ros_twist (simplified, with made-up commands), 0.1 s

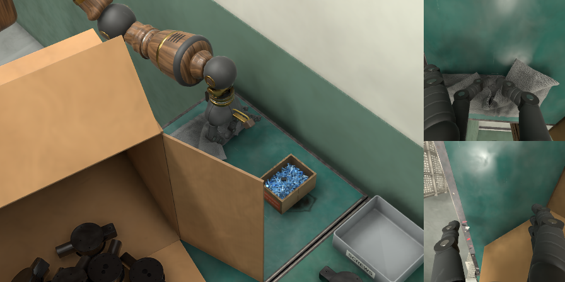R 661 -452 819, 0 0 -100, 0 100 0, 126, tips 0 -75 145, 23 74 147, 0 74 147, -23 74 147. L 618 393 773, -1 0 -100, 3 -100 0, 4, tips 0 11 145, 23 -98 133, 0 -10 146, -23 -98 133. Camera 1477 -307 2166, -49 38 -79, 66 75 -6

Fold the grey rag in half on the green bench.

right_twist: {linear: {x: 0.000, y: 0.000, z: 0.000}, angular: {x: 0.00, y: 0.00, z: 0.00}}
right_gripper: {position: 0.126}
right_thumb: {thumb_x: 0.000, thumb_y: 0.000, thumb_z: 0.000}
right_index: {index_x: 0.000, index_y: 0.000, index_z: 0.000}
right_middle: {middle_x: 0.000, middle_y: 0.000, middle_z: 0.000}
right_ring: {ring_x: 0.000, ring_y: 0.000, ring_z: 0.000}
left_twist: {linear: {x: 0.066, y: -0.001, z: -0.002}, angular: {x: 0.00, y: 0.00, z: 0.00}}
left_gripper: {position: 0.007}
left_thumb: {thumb_x: 0.000, thumb_y: 0.000, thumb_z: 0.000}
left_index: {index_x: 0.000, index_y: 0.000, index_z: 0.000}
left_middle: {middle_x: 0.000, middle_y: 0.000, middle_z: 0.000}
left_ring: {ring_x: 0.000, ring_y: 0.000, ring_z: 0.000}
